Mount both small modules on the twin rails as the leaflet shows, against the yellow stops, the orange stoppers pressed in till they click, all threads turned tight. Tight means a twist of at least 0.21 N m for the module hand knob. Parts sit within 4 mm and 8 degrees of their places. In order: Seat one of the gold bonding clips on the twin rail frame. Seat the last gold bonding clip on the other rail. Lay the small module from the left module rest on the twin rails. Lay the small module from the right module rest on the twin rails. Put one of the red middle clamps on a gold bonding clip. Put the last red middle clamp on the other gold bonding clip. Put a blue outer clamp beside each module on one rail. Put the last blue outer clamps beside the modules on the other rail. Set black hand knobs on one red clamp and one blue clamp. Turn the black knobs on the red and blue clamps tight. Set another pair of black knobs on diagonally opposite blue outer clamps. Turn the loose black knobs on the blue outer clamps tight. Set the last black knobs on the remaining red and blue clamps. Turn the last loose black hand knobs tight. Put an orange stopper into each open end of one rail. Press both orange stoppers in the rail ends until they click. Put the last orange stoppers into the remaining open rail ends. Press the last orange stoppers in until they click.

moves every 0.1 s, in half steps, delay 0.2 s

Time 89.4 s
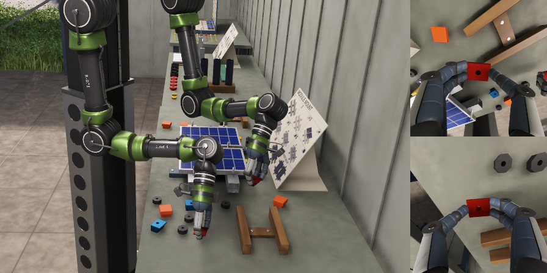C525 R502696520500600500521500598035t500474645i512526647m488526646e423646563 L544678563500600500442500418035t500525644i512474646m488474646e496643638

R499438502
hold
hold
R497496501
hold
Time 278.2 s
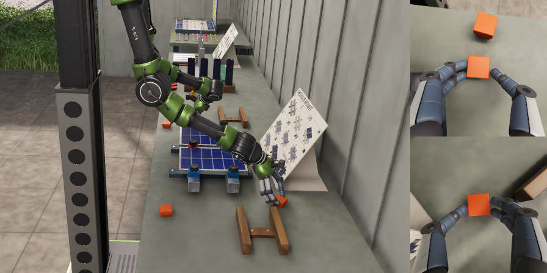C525 R569707582544585471444500417037t500472646i512527647m488527647e461615592 L485708741447585498497500600037t500528646i512473647m488474647e441618707

Rt500526490i500480494m500480494 Lt500474490i500520494m500520494
Rt500524491m500480494 Li500520494m500520494
hold
Ri500480494
hold
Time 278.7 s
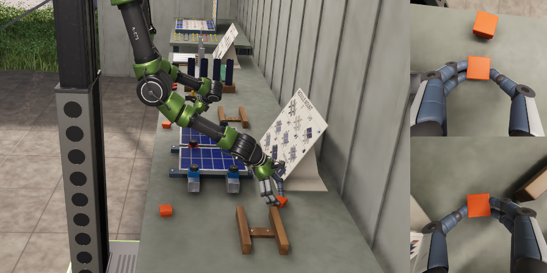C525 R569708582544585471444500417034t500475644i512526646m488526646e461615592 L484708741447585498497500600034t500525644i512474646m488474646e441618707

R497494501 L503490499506496494500
R496486502 L508472498512492484500
R491474504502502501500 L515458495523474469500
R484462504506504501500 L520456493536448452500
R477454503517506503500 L524462491539422439500
R467456501530510504500 L527474490534402432500
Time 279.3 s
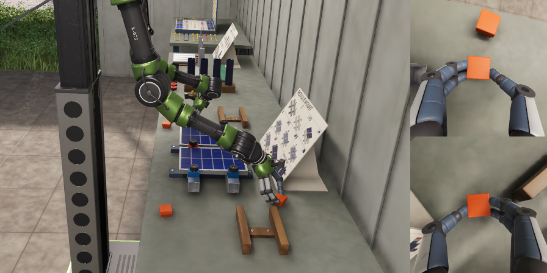C525 R568705582543585471443501418034t500475644i512526646m488526646e458616593 L487703740461592502483490598034t500525644i512474646m488474646e434618706

R462462498544516508500 L529482490521390433500
R455470497554522511500 L532488489506382439500
R452478495559526514500 L534492490491378445500
R450484494561526518500 L536494491477378453500
R450490494562526521500 L536496491464378460500
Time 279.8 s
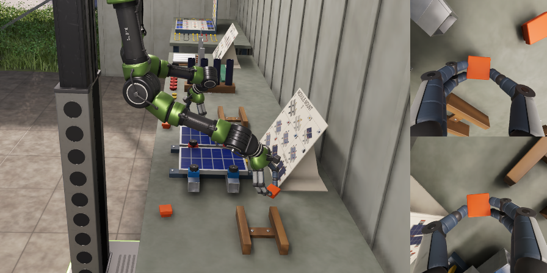C525 R559697582535593494433521429034t500475644i512526646m488526646e450618592 L495699738504600503416502554034t500525644i512474646m488474646e428618704

R450492494560526524500 L536496491453380465500
R451496492561528527500 L536498491444380473500
R451498492560528529500 L537498489434384482500
R451500492558528532500 L537500489428388492500
R451500492557526534500 L538500490422392502500
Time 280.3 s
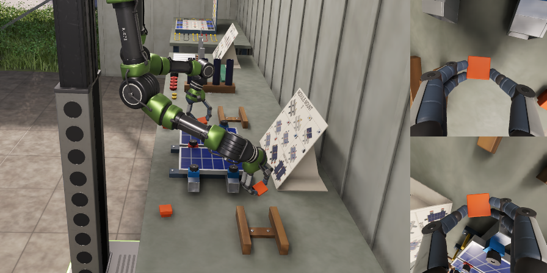C525 R549696582521593531416534457034t500475644i512526646m488526646e450617590 L503699735532594487410526464034t500525644i512474646m488474646e431618704

R451502492557524537500 L538502490417396513500t500477492i500521493m500521493
R450506494556522538500 L538500490413400525500
R453508493553520541500 L538500490414404535500
R455512494548518540500 L538500490414408546500
R459512494541514536500 L536500491416412559500
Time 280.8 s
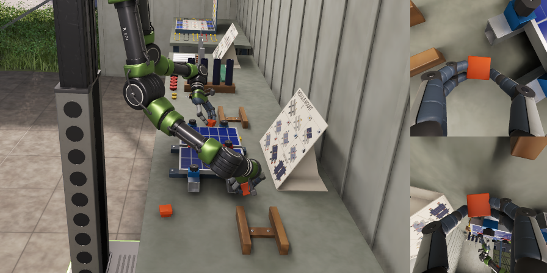C525 R540697581508578562404523483034t500475644i512526646m488526646e453617585 L511699733542584466457485411034t500525644i512474646m488474646e439618711

R465516496535512531500 L536502491418418570500
R474518496526508523500 L533502492424422580500
R483520497517504515500 L531502491430428589500
R489516498508502510500 L528502491436430595500
R494510499 L528502491442434601500
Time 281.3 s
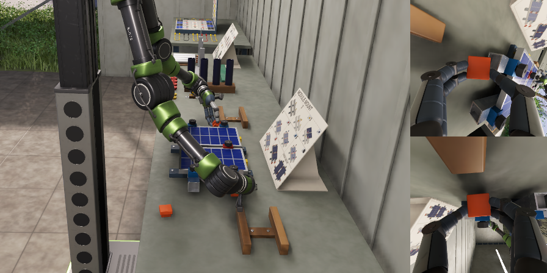C525 R532700580499559581400503496034t500475644i512526646m488526646e461614577 L519700731533575442533434432034t500525644i512474646m488474646e450615724

L526502492448438606500
L526502492456442609500
L523504493464450599500
L519506495472458581500
L514506497482472557500
